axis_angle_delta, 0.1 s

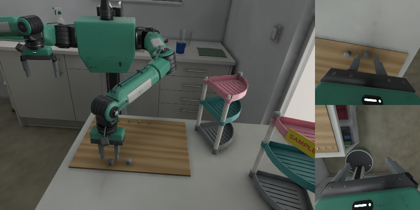R 433 -252 235, 0 0 -100, 0 -100 0, 110. L 767 67 54, 1 0 -100, -14 -99 0, 42. Base. Camera 1355 165 631, -85 10 -52, 9 99 5

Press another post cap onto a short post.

right position: 0.0 0.0 0.0
left position: 0.1 0.0 0.0; rotation: -1.00 -0.04 -0.06 0.1
base: 0.0 0.0 0.0
